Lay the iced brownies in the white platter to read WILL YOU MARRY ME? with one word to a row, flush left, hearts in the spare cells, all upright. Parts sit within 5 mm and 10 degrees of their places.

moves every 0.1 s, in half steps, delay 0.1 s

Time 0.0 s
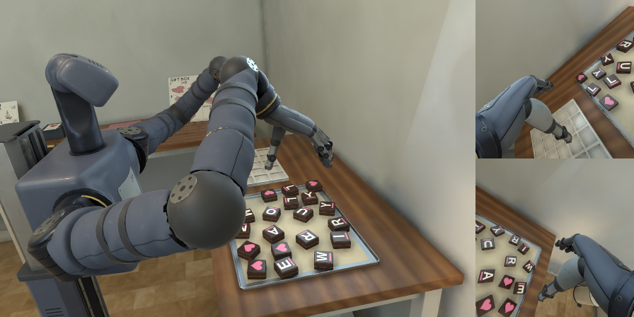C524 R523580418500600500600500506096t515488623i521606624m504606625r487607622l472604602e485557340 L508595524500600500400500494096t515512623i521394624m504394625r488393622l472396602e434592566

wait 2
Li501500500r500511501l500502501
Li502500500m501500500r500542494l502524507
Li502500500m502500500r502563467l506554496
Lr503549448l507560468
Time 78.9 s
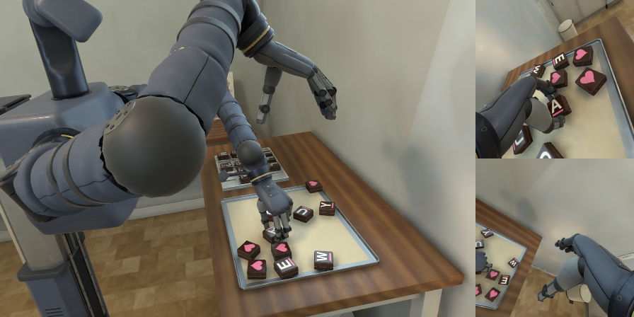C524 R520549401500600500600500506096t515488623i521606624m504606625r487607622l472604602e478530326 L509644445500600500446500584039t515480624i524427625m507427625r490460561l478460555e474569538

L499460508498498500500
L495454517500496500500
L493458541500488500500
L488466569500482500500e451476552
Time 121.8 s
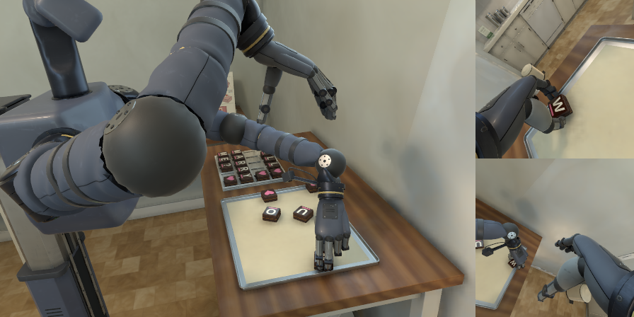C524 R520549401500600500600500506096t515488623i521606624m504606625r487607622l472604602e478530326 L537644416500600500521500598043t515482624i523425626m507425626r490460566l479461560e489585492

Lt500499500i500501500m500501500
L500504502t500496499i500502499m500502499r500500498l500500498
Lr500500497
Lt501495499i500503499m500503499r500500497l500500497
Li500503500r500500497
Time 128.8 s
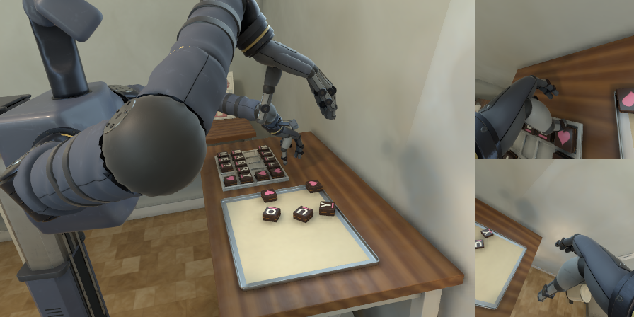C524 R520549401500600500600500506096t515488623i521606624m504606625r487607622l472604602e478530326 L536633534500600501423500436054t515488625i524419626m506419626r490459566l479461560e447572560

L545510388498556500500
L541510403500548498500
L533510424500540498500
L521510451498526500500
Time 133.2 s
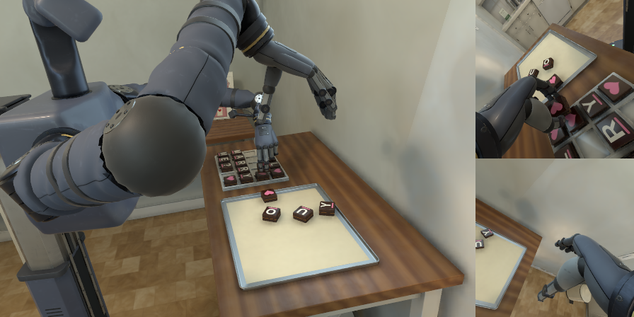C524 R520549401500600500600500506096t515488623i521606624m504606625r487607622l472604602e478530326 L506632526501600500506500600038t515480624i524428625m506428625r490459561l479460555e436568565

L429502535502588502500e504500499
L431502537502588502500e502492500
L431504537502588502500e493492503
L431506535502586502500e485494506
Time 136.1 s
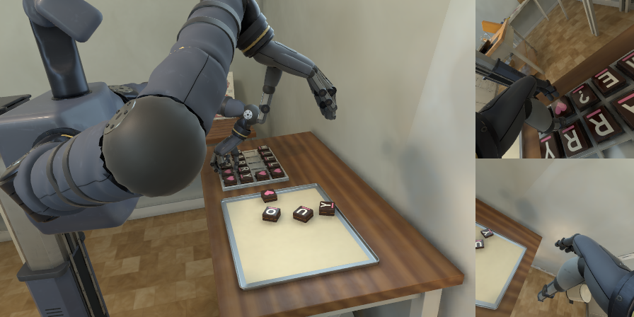C524 R520549401500600500600500506096t515488623i521606624m504606625r487607622l472604602e478530326 L476638541500600500599500515045t515484625i524423626m506424625r490459562l479460556e432567566

L542474446l500500502
L557484428500496502500r500500502l500500502
L565494418i500499500e581512463
L568500412500496500500
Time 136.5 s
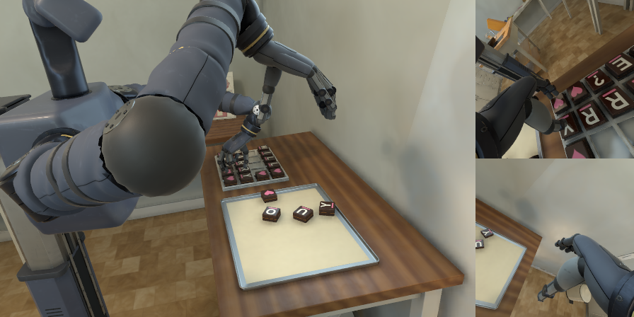C524 R520549401500600500600500506096t515488623i521606624m504606625r487607622l472604602e478530326 L486633528500600500598500517053t515487625i524420626m506419625r490460565l478461559e441569563

L570502412500496498500
L568506412498496500500
L565510416498496500500
L555512428
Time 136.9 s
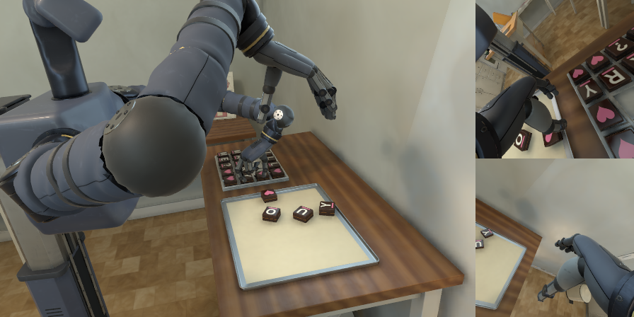C524 R520549401500600500600500506096t515488623i521606624m504606625r487607622l472604602e478530326 L501634509499600500598501520054t515487625i524419626m506419625r490459566l478461560e460573552

L542512442500498498500e545508453
L528508464e530500469
L516506480
hold
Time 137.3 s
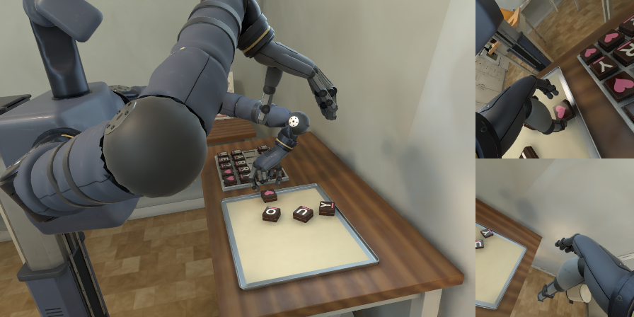C524 R521549401500600500600500506096t515488623i521606624m504606625r487607622l472604602e478530326 L510637498500600500598500522054t515487625i524419626m506419625r490459566l478461560e471575541

hold
hold
L500500500
L500502500
L500512500
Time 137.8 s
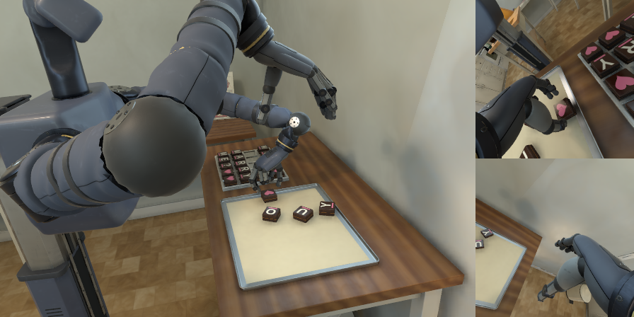C524 R520549401500600500600500506096t515488623i521606624m504606625r487607622l472604602e478530326 L510637498500600500598500522054t515487625i524419626m506419625r490459566l478461560e472575540

L500522500t500496500i500503500m500504500
L500528500i500502500m500502500l501500499
L500528500i500503500m500503500l501500500
L498520498t500496500i500505500m500505500
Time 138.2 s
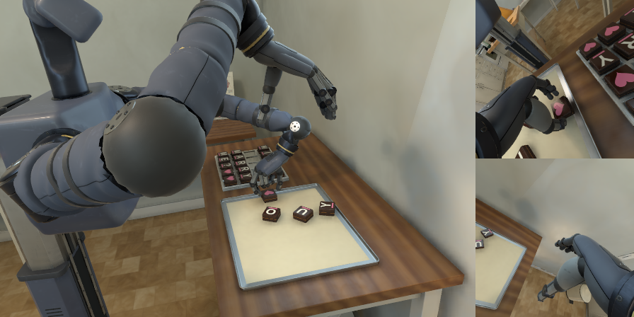C524 R520549401500600500600500506096t515488623i521606624m504606625r487607622l472604602e478530326 L510641498500600500598500522049t515485625i524421626m506421625r490459566l479461559e472577539

L500510498t500495500i500505500
L500504500i500506500m500505500
Lt500499500i500501500m500501500
Lt500496499i499502499m500502499r500500499l500500499
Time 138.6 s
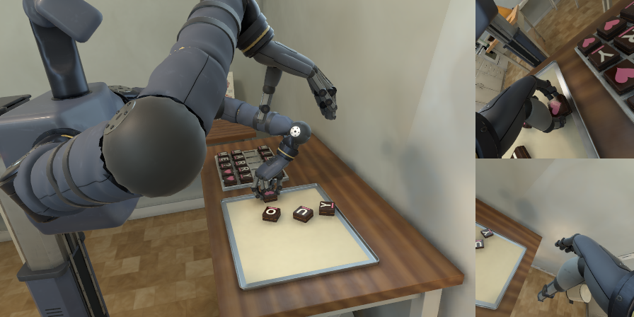C524 R520549401500600500600500506096t515488623i521606624m504606625r487607622l472604602e478530326 L510644497500600500598500521041t515482625i524426626m506426626r490459566l479461560e472578539

Lr500500497l500500497
L500502500t500495499i500503499m500503499
L500502500i500503500r499500497l500500498
Ll500499498
Lr500499498
hold
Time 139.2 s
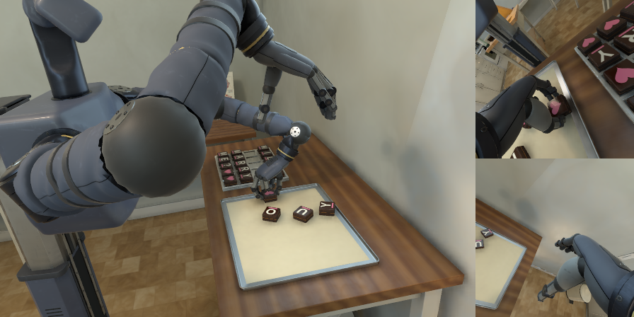C524 R520549401500600500600500506096t515488623i521606624m504606625r487607622l472604602e478530326 L510644497500600500598500522039t515480624i524427625m506427625r490459561l479460555e472578539

hold
L500498500
L500488500
L500474502
L499460506500494500500
L498454514500486500500
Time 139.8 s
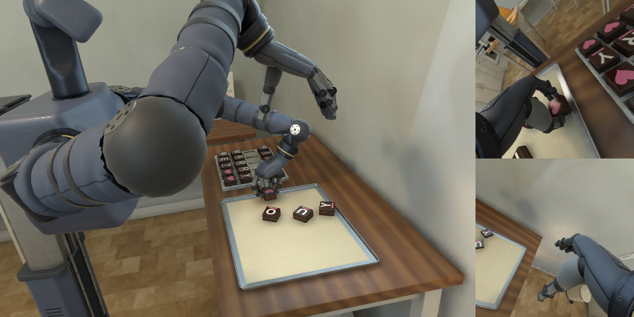C524 R521549401500600500600500506096t515488623i521606624m504606625r487607622l472604602e478530326 L510642498500600500598500522038t515480624i524427625m506427625r490459561l479460555e472577539

L496458536500470500500
L494466558500450500500e455478551
L491480578500430500500e437480562
L489492591500418500500e422486566
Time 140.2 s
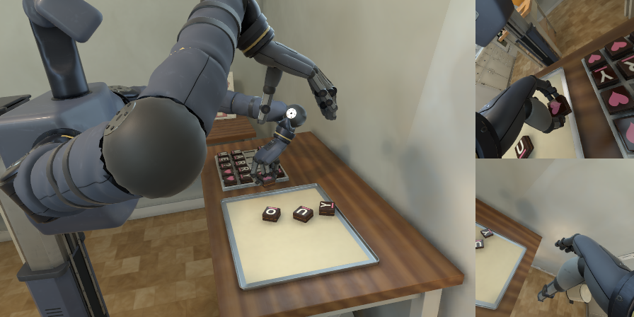C524 R521549401500600500600500506096t515488623i521606624m504606625r487607622l472604602e478530326 L510633505500600500590500544038t515480624i524427625m506427625r490459561l479460555e465573547

L489500600500414500500e412490562
L489502600498414500500e409488556
L490504596498414500500
L491506590500418500500
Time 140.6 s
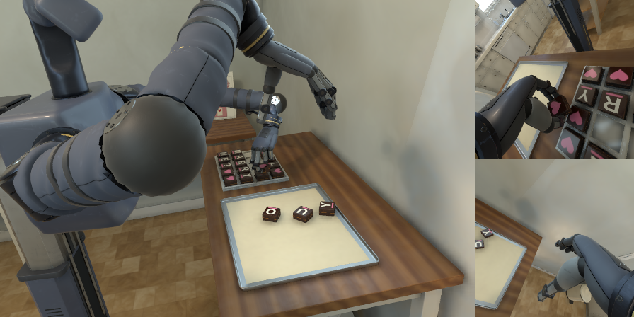C524 R520549402500600500600500506096t515488623i521606624m504606625r487607622l472604602e478530326 L507632526500600500546500589038t515480624i524427625m506427625r490459561l479460555e447570560

L491506578500430500500
L491506563500444500500
L495506542502464500500
L499504520502480498500
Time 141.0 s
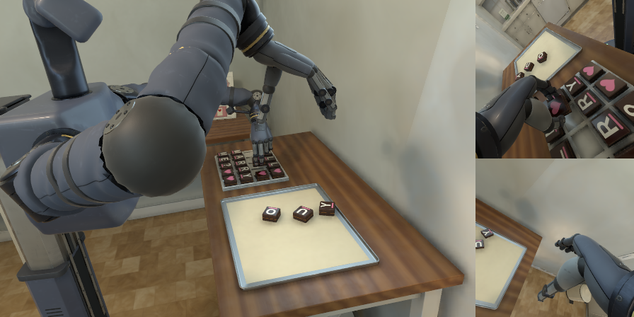C524 R520549402500600500600500506096t515488623i521606624m504606625r487607622l472604602e478530326 L505633543500600499493501600038t515480624i524427625m506427625r490459561l479460555e431568566

L501502508500492498500
L500500502
hold
hold
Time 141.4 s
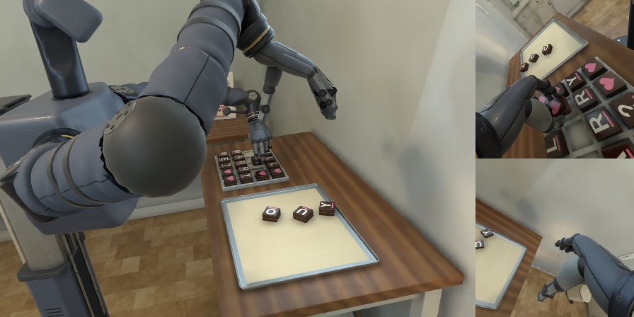C524 R520549401500600500600500506096t515488623i521606624m504606625r487607622l472604602e478530326 L505634546500600500484500599038t515480624i524427625m506427625r490459561l479460555e429567567

L500516498
L500532498
L500540500
L500538500500498500500t500497500m500501500
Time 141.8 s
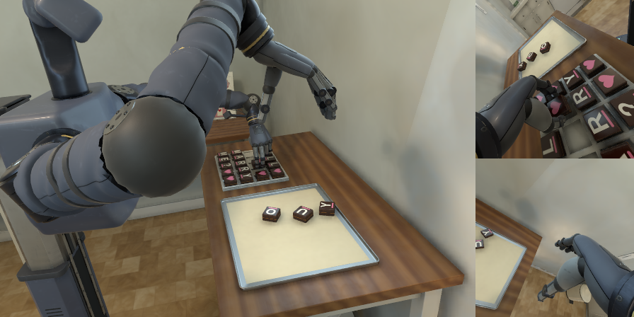C524 R520549401500600500600500506096t515488623i521606624m504606625r487607622l472604602e478530326 L505639546500600500484500599038t515480624i524427625m506427625r490459561l479460555e429568567

L500526500t500499500i500501500
L498512502t500501500i500499500m500499500
Lt500502500i500497500m500497500
Lt500502500i500497500m500496500
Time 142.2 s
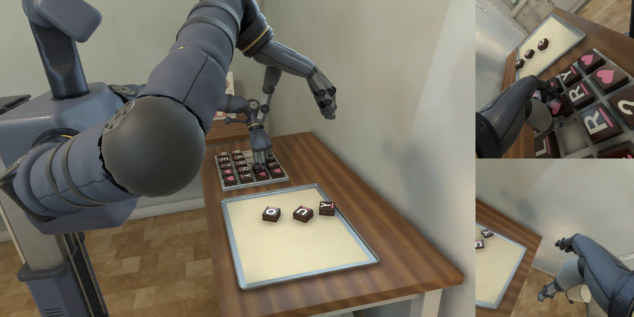C524 R520549401500600500600500506096t515488623i521606624m504606625r487607622l472604602e478530326 L505643546501600499483501599039t515481624i524427625m506428624r490459561l479460555e430570566

hold
L500504500m500497501
L500502500m500497501
L500492500
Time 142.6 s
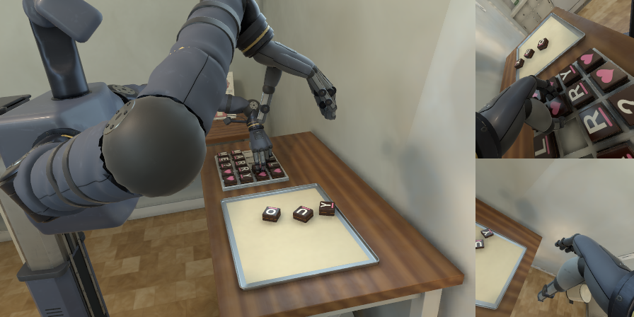C524 R520549401500600500600500506096t515488623i521606624m504606625r487607622l472604602e478530326 L505643547501600499483501599043t515483624i524424625m506426624r490459561l479460555e430570566

L500480498m500497501
L503468492i500499500r500500501
L505462483500496500500t500503500i500495500m500497500l500500501
L513466460500490500500t500504500m500497500r500500502l500501502e500484502
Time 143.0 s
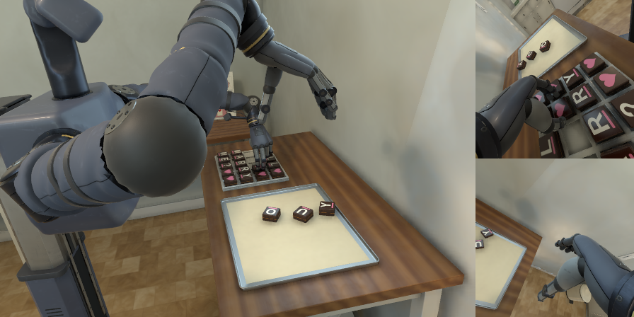C524 R521549401500600500600500506096t515488623i521606624m504606625r487607622l472604602e478530326 L505638545500600500483500599045t515483624i524424625m506423625r490459561l479460555e430569567

L521472435500484500500m500497500r500501503l500501503
L531484412500478500500r500501503
L536494397500474500500l500500502
L539498389500474500500r500500502
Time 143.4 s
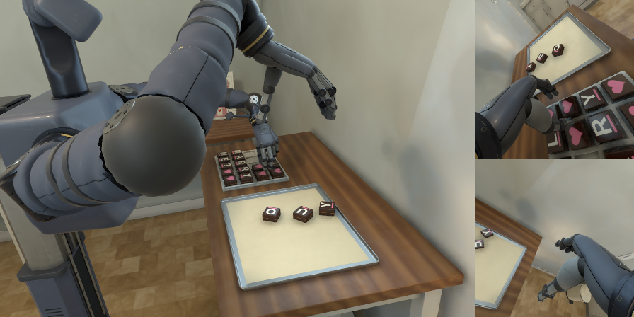C524 R520549401500600500600500506096t515488623i521606624m504606625r487607622l472604602e478530326 L511634530500600500469500595052t515487624i524420625m506419625r491460564l478461558e430567567

L537498389500472500500
L537500389500472500500e552506480
L537500389498472500500e557502477
L537500389498472500500
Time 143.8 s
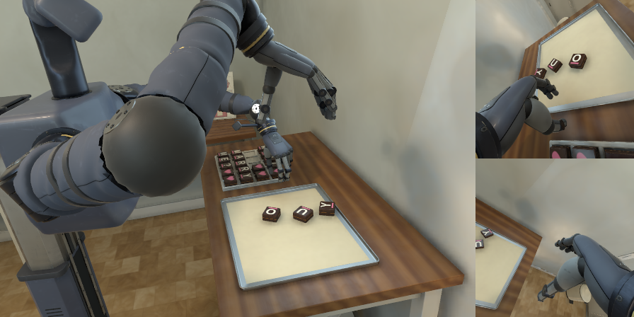C524 R520549401500600500600500506096t515488623i521606624m504606625r487607622l472604602e478530326 L520633505500600501451499587053t515487624i524420625m506419625r491460566l478461559e440569563

L537502389500472500500
L537506391500472500500
L536510397500474500500
L532510410500476498500
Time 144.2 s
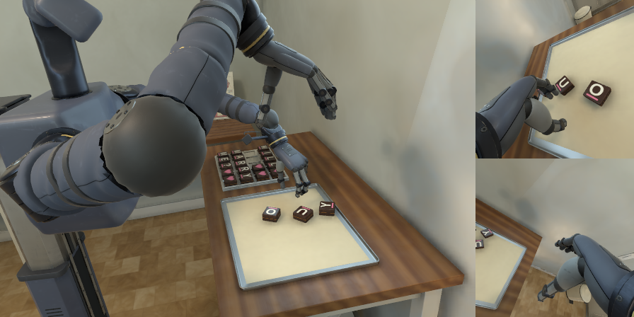C524 R520549401500600500600500506096t515488623i521606624m504606625r487607622l472604602e478530326 L528635481499600500434499575053t515487624i524420625m506419625r491460566l478461559e455571555

L524510429498480498500
L516510454498488500500
L508506477500494500500
L502502490
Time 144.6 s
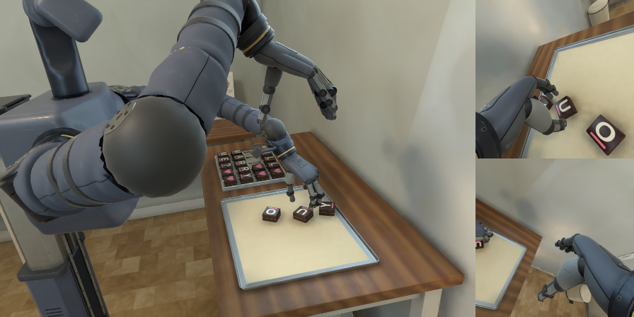C524 R521549401500600500600500506096t515488623i521606624m504606625r487607622l472604602e478530326 L533637467500600500425500567053t515487624i524420625m506419625r491460566l478461559e466575546

hold
hold
hold
L500514502500498500500
L500526502t500497500i500503500m500503500
